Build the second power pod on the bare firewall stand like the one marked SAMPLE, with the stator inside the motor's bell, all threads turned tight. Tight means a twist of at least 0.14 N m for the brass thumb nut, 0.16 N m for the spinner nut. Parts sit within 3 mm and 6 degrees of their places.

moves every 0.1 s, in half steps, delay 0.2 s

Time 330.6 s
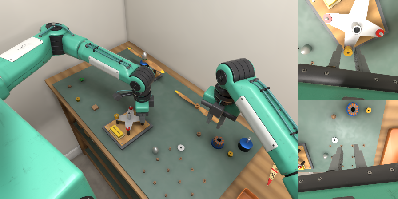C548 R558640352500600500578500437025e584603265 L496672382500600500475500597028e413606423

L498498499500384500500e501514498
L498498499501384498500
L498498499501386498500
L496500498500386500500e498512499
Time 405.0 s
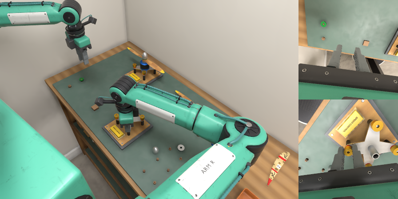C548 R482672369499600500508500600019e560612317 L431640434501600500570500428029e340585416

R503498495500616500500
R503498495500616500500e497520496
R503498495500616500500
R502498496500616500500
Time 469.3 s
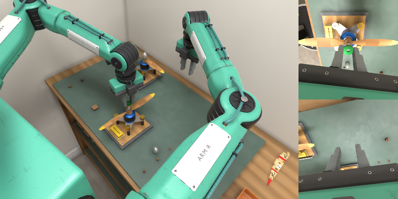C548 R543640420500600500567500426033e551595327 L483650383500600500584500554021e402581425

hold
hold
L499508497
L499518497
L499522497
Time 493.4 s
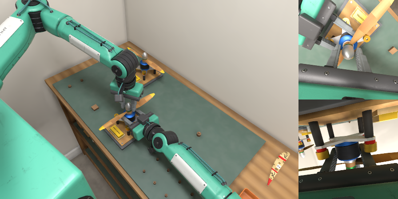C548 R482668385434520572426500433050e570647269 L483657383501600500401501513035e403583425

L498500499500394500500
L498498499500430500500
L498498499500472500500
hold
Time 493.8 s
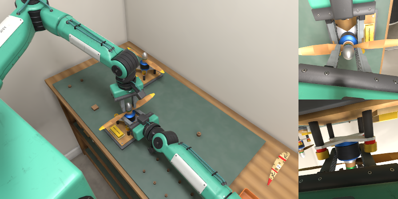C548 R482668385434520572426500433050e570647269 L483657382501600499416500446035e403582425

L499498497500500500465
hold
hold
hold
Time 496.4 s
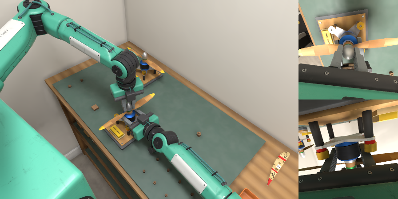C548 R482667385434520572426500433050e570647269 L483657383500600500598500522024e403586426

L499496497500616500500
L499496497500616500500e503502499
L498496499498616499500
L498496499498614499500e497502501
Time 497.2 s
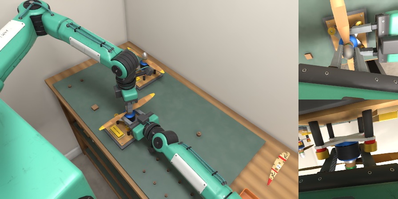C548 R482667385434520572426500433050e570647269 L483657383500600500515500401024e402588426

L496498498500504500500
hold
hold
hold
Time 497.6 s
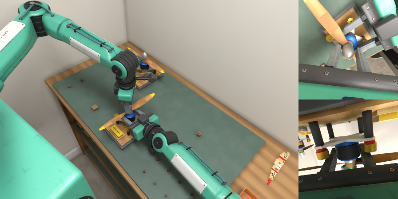C548 R482668385434520572426500433050e570647269 L483657382500600500494500400035e402588426

L498500499500454500500e500494500
L498500499500408500500
L499498497500386500500
L499498497500386500500e503498499
L498498499500386500500
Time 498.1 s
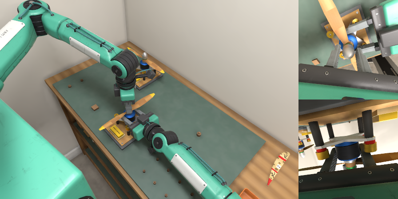C548 R482668385434520572426500433050e570647269 L483657382500600500535500406035e402588426

L498498499500384500500
L498498499500384500500e500496500
L498498499500386500500
L498498499502386501500
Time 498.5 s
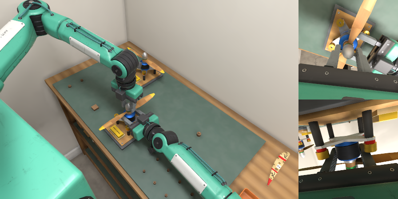C548 R482668385434520572426500433050e570647269 L483657382500600499592499462035e402587426

L498500499502384501500e502500501
L499498497500384500500
L499498497500386500500e503494499
L498500499500386500500
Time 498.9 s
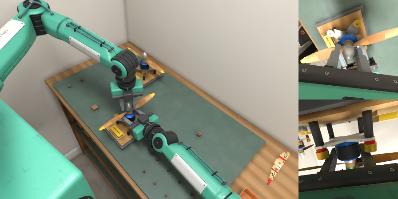C548 R482668385434520572426500433050e570647269 L483657383500600500591500542035e402586426

L498498499500384500500e501492498
L498498499500384500500
L499498497500384500500
L498498499500386500500e503498499
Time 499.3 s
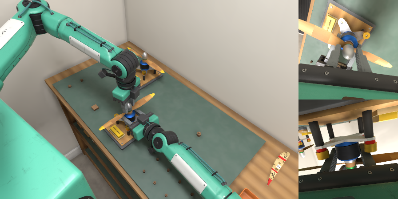C548 R482668385434520572426500433050e570647269 L483657382500600500531500595035e402585425

L498498499500386500500
L498498499500386500500
L499500497500384500500e503496499
L498498499500384500500
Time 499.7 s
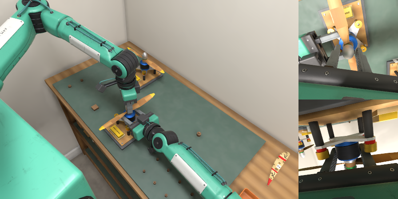C548 R482668385434520572426500433050e570647269 L483657382500600500452500588035e403584425

L498498499500384500500
L498498499500386500500e503496499
L498498499500386500500
L499498497500386500500
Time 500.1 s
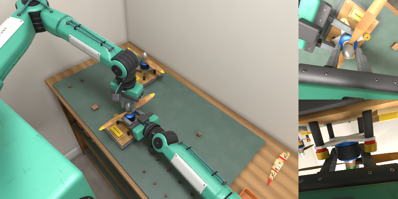C548 R482668385434520572426500433050e570647269 L483657382500600500403500523035e403583425

L499500497500392500500e503496499
L498500499500430500500
L498498499
L499498497500496500500
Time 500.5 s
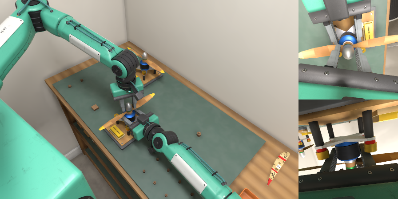C548 R482668385434520572426500433050e570647269 L483657382500600499414500449035e403582425

L499498497501500498465
hold
hold
hold
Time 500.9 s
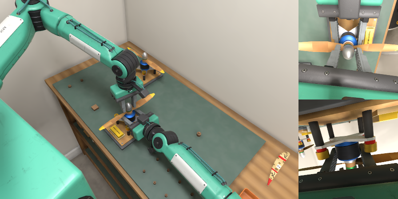C548 R482668385434520572426500433050e570647269 L483657382501600500417501444025e403582425

hold
hold
L498498499500546500500
L498498499500592500500
L498498499500614500500e503502499
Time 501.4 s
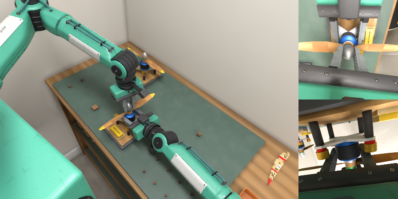C548 R482668385434520572426500433050e570647269 L483657382501600500411501454024e403582425

L498498499500614500500
L498498499500614500500
L498498499500614500500
L498498499500616500500e499506502
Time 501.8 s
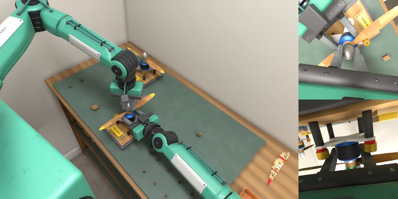C548 R482668385434520572426500433050e570647269 L483657382500600499406501533024e403583425

L498498499501616498500
L498498499501616498500e500502500
L499498497500616500500
L499498497500616500500
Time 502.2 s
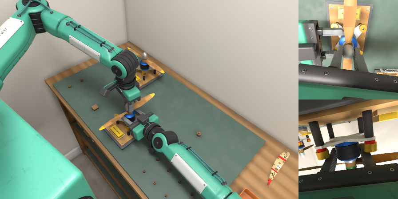C548 R482668385434520572426500433050e570647269 L483657382501600500460500592024e402584425

L499498497500616500500e499506502
L499498497500614500500
L499496497500614500500
L499496497498616499500e497504501
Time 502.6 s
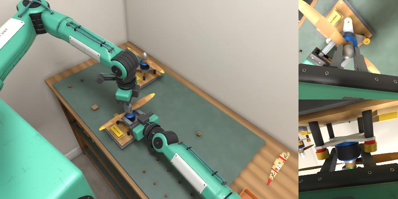C548 R482668385434520572426500433050e570647269 L483657383500600500541500591024e403585426

L499496497498616499500
L499496497500616500500
L499496497500614500500e503504499
L499496497500614500500
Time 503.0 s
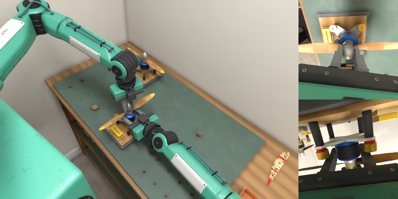C548 R482667385434520572426500433050e570647269 L483657383500600500595499532024e402586426

L499496497500616500500e503502499
L497496496500616500500
L497496496500616500500e503502499
L497498496498616499500
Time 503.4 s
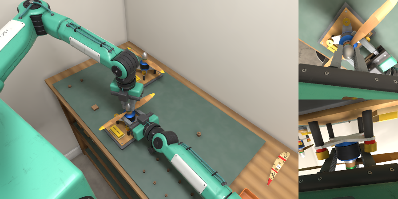C548 R482667385434520572426500433050e570647269 L483657383501600500588500452024e402587426

R498498499 L498496499499616502500
L498496499499614502500e499502502
L499496497500606500511
L497496496500570500500
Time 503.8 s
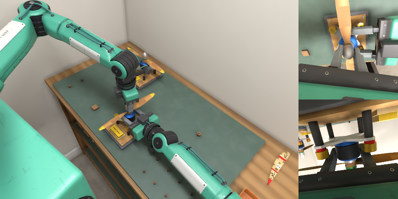C548 R482667385434520572426500433050e570647269 L483657383500600500525500403024e402588426

L496498498
hold
hold
hold
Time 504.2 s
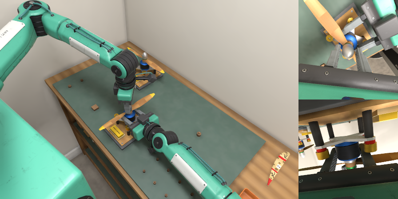C548 R482668385434520572426500433050e570647269 L483657382501600500494500400035e402588426

L499498497500454500500
L499498497500408500500e500496500
L498498499500388500500
L498498499500386500500
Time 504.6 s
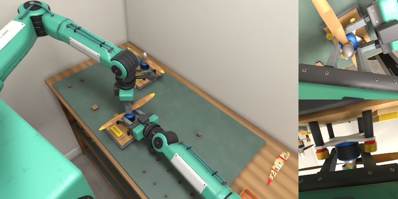C548 R482668385434520572426500433050e570647269 L483657382500600500525500403035e402588426

L498498499500384500500e503496499
L499498497500384500500
L499498497500386500500
L498500499500386500500e500498500
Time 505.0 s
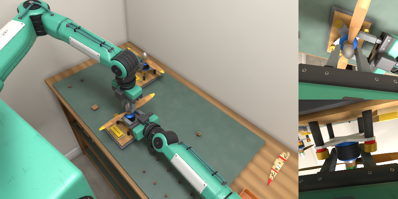C548 R482668385434520572426500433050e570647269 L483657382501600500588499452035e402587426

L498500499500386500500
L498498499500384500500
L499498497500384500500e503496499
L498498499500384500500
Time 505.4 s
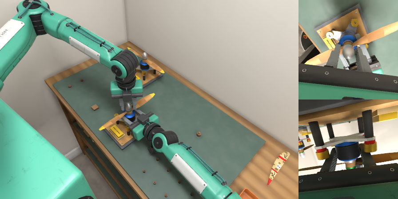C548 R482668385434520572426500433050e570647269 L483657382501600500595499532035e402587426

L499498497500386500500
L498498499500386500500e503496499
L498498499500386500500
L498498499500384500500e503494499
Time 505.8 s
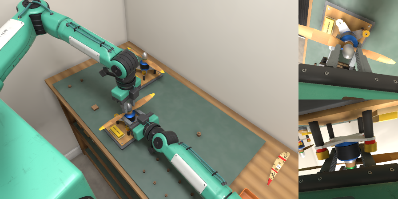C548 R482668385434520572426500433050e570647269 L483657382501600500541500591035e402585426

L499500497500384500500
L499498497500384500500e503496499
L498498499500384500500
L498498499500386500500e500494500
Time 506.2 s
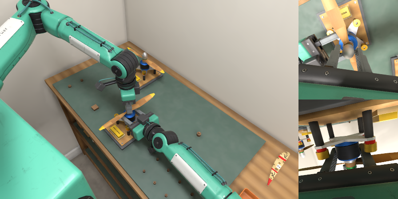C548 R482668385434520572426500433050e570647269 L483657382501600500460500592035e403584425

L498498499500386500500
L499498497500384500500
L499498497500384500500e503498499
L498498499500386500500
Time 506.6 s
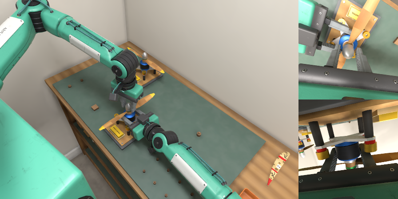C548 R482668385434520572426500433050e570647269 L483657382500600500406500533035e403584425

L498498499501386498500e501492498
L498500499501392498500
L499498497500430500500
hold
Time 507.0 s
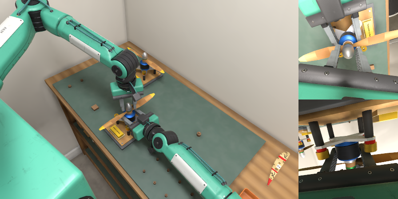C548 R482668385434520572426500433050e570647269 L483657382501600500411501455035e403582425

L498498499500496500500
L498500499500500500465
hold
hold
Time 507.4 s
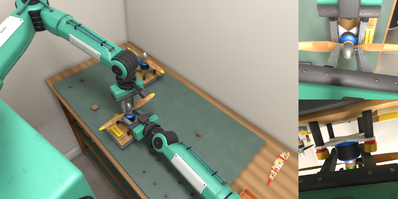C548 R482668385434520572426500433050e570647269 L483657383500600500417500444032e403582425

hold
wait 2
L499498497501544498500e500500500
L499498497500590500500
L499498497500612500500
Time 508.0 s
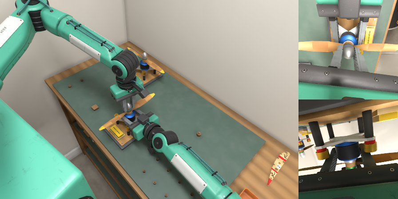C548 R482668385434520572426500433050e570647269 L483657383500600500416500446025e403582425

L499498497498612499500e500504500
L499498497498612499500
L499498497500612500500
L499498497500612500500
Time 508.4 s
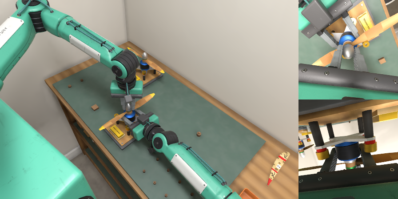C548 R482668385434520572426500433050e570647269 L483657383500600500402500522025e403583425

L498498499500612500500e496506503
L498498499500612500500
L499498497500612500500e499504502
L499498497500612500500
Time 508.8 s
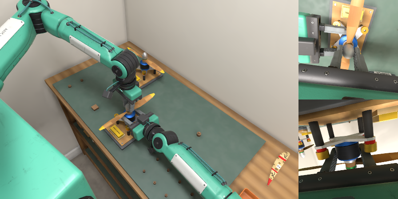C548 R482668385434520572426500433050e570647269 L483657383500600500448500585025e403584425

L499498497500612500500e503504499
L496498498500612500500
L496498498500614500500
L498498499500614500500e496504503
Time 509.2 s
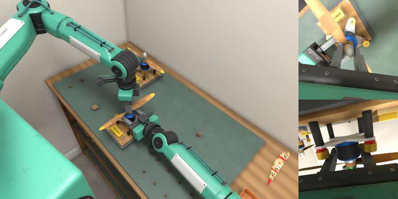C548 R482668385434520572426500433050e570647269 L483657382500600500525500597025e403585426

L498498499499612502500
L499498497499612502500
L499498497500612500500e503504499
L498496499500612500500
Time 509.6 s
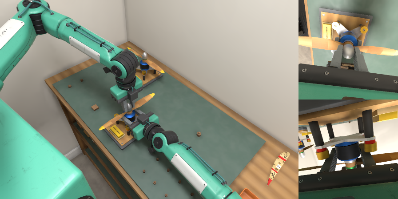C548 R482668385434520572426500433050e570647269 L483657382500600500587500549025e402586426

L498496499500612500500
L498496499500612500500e500502500
L499498497500614500500
L499498497500614500500
